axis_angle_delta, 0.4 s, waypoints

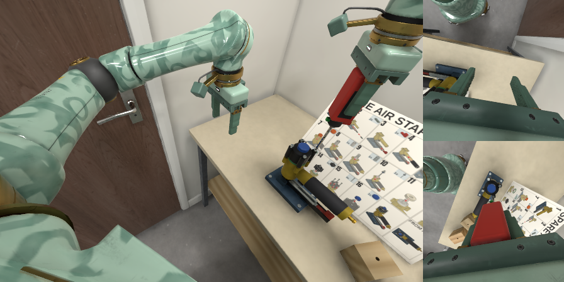R 551 -61 347, -1 0 -100, 97 25 0, 42. L 481 193 243, 0 0 -100, 50 87 0, 73. Base. Camera 131 39 569, 60 33 -73, 49 -87 0

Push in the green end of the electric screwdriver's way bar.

right position: 0.0 0.0 -0.9; gripper: 3.2
left position: 0.0 0.0 0.0
base: 0.0 0.0 0.0
